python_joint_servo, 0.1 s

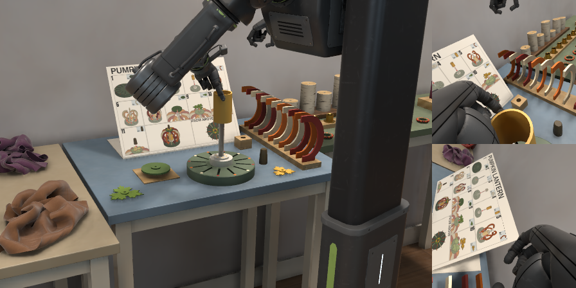R joints 87 64 -105 87 102 -37 -19, 573 -327 1112, 0 0 -100, 82 58 0, 15, tips 14 20 91, 15 59 92, 6 37 62, -8 34 55, -18 33 50. L joints 29 33 -53 112 53 -58 25, 407 -5 1041, -29 -33 -90, -77 64 1, 33, tips 14 -8 105, 12 -69 105, 6 -37 54, -8 -36 48, -18 -35 44. Torso joints 930. Base. Camera -771 1034 1472, 71 -61 -35, -65 -76 1
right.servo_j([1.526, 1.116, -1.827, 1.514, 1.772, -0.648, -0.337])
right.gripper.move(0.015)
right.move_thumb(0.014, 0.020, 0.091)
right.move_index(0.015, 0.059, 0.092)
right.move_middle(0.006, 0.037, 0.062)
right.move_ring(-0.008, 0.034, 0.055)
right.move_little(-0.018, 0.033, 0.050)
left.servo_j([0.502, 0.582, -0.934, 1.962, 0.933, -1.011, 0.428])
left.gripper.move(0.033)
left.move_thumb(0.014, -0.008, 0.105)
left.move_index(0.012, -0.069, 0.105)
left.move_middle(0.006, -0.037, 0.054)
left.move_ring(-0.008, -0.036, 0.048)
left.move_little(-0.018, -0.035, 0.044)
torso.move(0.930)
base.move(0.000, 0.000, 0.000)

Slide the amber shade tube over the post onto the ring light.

right.servo_j([1.526, 1.115, -1.826, 1.513, 1.773, -0.648, -0.339])
right.gripper.move(0.016)
right.move_thumb(0.013, 0.020, 0.091)
right.move_index(0.015, 0.058, 0.092)
right.move_ring(-0.008, 0.034, 0.054)
left.servo_j([0.433, 0.553, -0.976, 1.808, 0.913, -0.867, 0.311])
left.gripper.move(0.018)
left.move_thumb(0.013, -0.015, 0.105)
left.move_index(0.013, -0.062, 0.105)
left.move_middle(0.006, -0.037, 0.055)
